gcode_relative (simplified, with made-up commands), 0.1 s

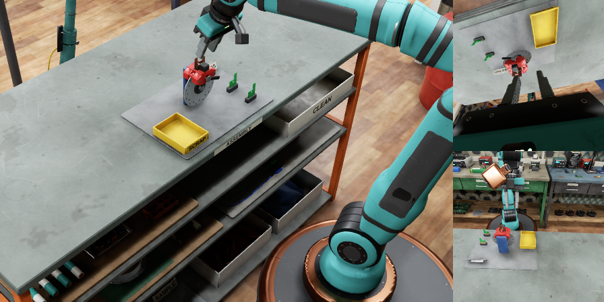R 523 133 245, 37 3 -93, -6 100 1, 34. Camera -399 1029 1071, 51 -54 -67, -70 -71 4

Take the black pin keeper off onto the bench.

G91 G1 X8.3 Y-7.4 Z-11.5
